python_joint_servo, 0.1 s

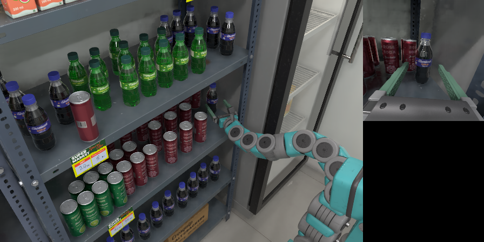R joints 4 0 20 32 19 -18 128, 674 -192 846, 91 -42 -1, -42 -91 0, 80. Torso joints 195. Camera -47 718 1718, 55 -53 -64, -70 -71 -1
arm.servo_j([0.076, 0.003, 0.342, 0.565, 0.336, -0.317, 2.229])
arm.gripper.move(0.080)
torso.move(0.195)

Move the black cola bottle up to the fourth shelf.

arm.servo_j([0.052, 0.024, 0.349, 0.539, 0.313, -0.303, 2.225])
